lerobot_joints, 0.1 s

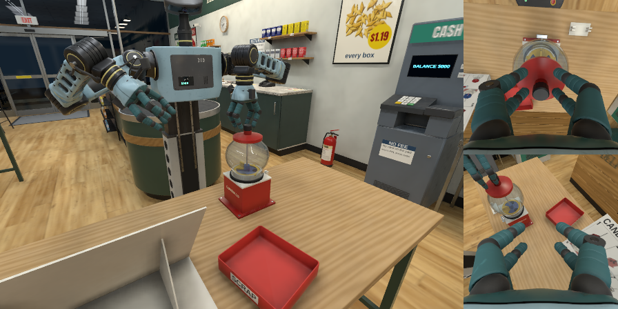R joints 32 63 -14 105 100 -77 54, 514 -261 386, 36 64 -68, 87 -49 0, 46, tips 19 -31 131, 19 31 131, -19 31 131, -19 -31 131. L joints 81 19 -75 90 -98 102 162, 470 27 317, 0 0 -100, -4 100 0, 37, tips 19 27 131, 19 -27 131, -19 -27 131, -19 27 131. Torso joints 773. Base. Camera 1100 -418 519, -78 49 -38, 53 85 -1
{"right_j1.pos": 32.1, "right_j2.pos": 63.5, "right_j3.pos": -13.9, "right_j4.pos": 105.1, "right_j5.pos": 100.2, "right_j6.pos": -76.7, "right_j7.pos": 54.4, "right_grip.pos": 41, "right_thumb_x.pos": 18.6, "right_thumb_y.pos": -31.0, "right_thumb_z.pos": 131.0, "right_index_x.pos": 18.6, "right_index_y.pos": 30.7, "right_index_z.pos": 131.0, "right_middle_x.pos": -18.6, "right_middle_y.pos": 31.1, "right_middle_z.pos": 131.0, "right_ring_x.pos": -18.6, "right_ring_y.pos": -31.1, "right_ring_z.pos": 130.7, "left_j1.pos": 81.3, "left_j2.pos": 18.7, "left_j3.pos": -74.8, "left_j4.pos": 90.1, "left_j5.pos": -98.3, "left_j6.pos": 102.2, "left_j7.pos": 161.9, "left_grip.pos": 33, "left_thumb_x.pos": 18.6, "left_thumb_y.pos": 26.6, "left_thumb_z.pos": 131.4, "left_index_x.pos": 18.6, "left_index_y.pos": -27.0, "left_index_z.pos": 131.1, "left_middle_x.pos": -18.6, "left_middle_y.pos": -27.5, "left_middle_z.pos": 130.8, "left_ring_x.pos": -18.6, "left_ring_y.pos": 27.3, "left_ring_z.pos": 130.9, "t1.pos": 773.3, "forward.pos": 0.0, "left.pos": 0.0, "turn_left.pos": 0.0}

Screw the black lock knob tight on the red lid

{"right_j1.pos": 32.1, "right_j2.pos": 63.5, "right_j3.pos": -13.9, "right_j4.pos": 105.1, "right_j5.pos": 100.2, "right_j6.pos": -76.7, "right_j7.pos": 54.3, "right_grip.pos": 41, "right_thumb_x.pos": 18.6, "right_thumb_y.pos": -31.1, "right_thumb_z.pos": 131.0, "right_index_x.pos": 18.6, "right_index_y.pos": 31.0, "right_index_z.pos": 131.1, "right_middle_x.pos": -18.6, "right_middle_y.pos": 30.9, "right_middle_z.pos": 131.0, "right_ring_x.pos": -18.6, "right_ring_y.pos": -30.8, "right_ring_z.pos": 130.6, "left_j1.pos": 81.4, "left_j2.pos": 18.6, "left_j3.pos": -74.8, "left_j4.pos": 89.9, "left_j5.pos": -98.3, "left_j6.pos": 102.2, "left_j7.pos": 161.5, "left_grip.pos": 26, "left_thumb_x.pos": 18.6, "left_thumb_y.pos": 19.6, "left_thumb_z.pos": 131.4, "left_index_x.pos": 18.6, "left_index_y.pos": -21.0, "left_index_z.pos": 131.1, "left_middle_x.pos": -18.6, "left_middle_y.pos": -22.5, "left_middle_z.pos": 130.8, "left_ring_x.pos": -18.6, "left_ring_y.pos": 21.3, "left_ring_z.pos": 130.9, "t1.pos": 773.3, "forward.pos": -0.1, "left.pos": 0.1, "turn_left.pos": 0.0}
